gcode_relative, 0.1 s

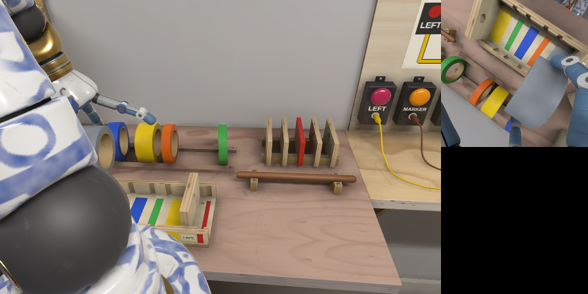R 386 133 172, 1 -34 -94, 0 94 -34, 142, tips 0 -112 126, 56 30 146, -57 35 145. Base. Camera -113 -163 527, 81 11 -58, 11 -99 -4

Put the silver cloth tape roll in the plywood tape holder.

G91 G1 X-8.5 Y4.7 Z-13.3 A0.0 B0.0 C0.0 S131.0
M100 (index) 6.3 1.3 0.4
M100 (middle) -5.9 -0.7 1.0
